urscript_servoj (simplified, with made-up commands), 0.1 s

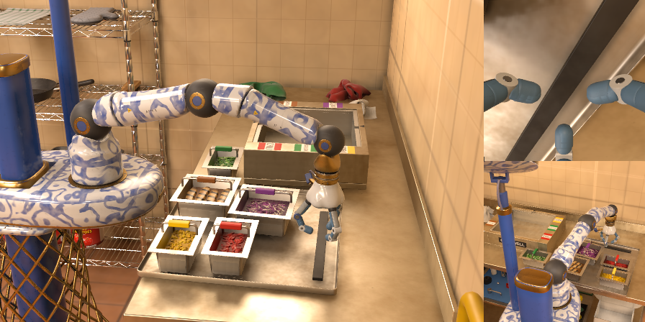R joints 10 68 -9 40 8 72 -13, 686 -137 34, -1 1 -100, 100 -3 -1, 46, tips 0 -32 133, 27 15 132, -27 15 132. Torso joints 583. Base. Camera 669 -1496 814, -12 91 -40, 99 13 -1
servoj([0.1660, 1.1934, -0.1485, 0.7062, 0.1482, 1.2615, -0.2337])
rq_move(172)
set_thumb([0.000, -0.032, 0.133])
set_index([0.027, 0.015, 0.132])
set_middle([-0.027, 0.015, 0.132])
set_torso([0.583])
set_base([0.000, 0.000, 0.0000])

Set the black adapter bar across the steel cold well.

servoj([0.1664, 1.2222, -0.1453, 0.7097, 0.1478, 1.2283, -0.2378])
rq_move(169)
set_index([0.028, 0.016, 0.133])
set_middle([-0.028, 0.015, 0.132])
set_base([0.000, 0.000, 0.0001])
